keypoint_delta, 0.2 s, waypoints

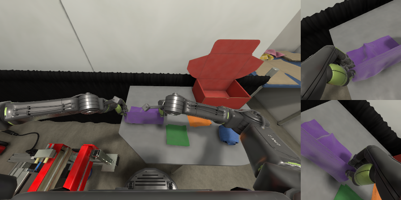R 64 484 320, 1 100 -6, -7 6 100, 0, tips 16 44 123, 21 56 126, 4 48 125, -13 47 122, -28 49 109. L -143 479 326, 34 93 -10, -8 -8 -99, 0, tips 14 -45 122, 22 -55 125, 4 -57 124, -13 -52 122, -28 -54 109. Base. Head 0 48. Camera 1359, 0 74 67, 100 0 0

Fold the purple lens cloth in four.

R502505526500495475501500483t501510496i500492497m501496498r500500500l500500500 L500506527503494482503498481t502493497i499507497m500502499r500499500l500500500 B500500500
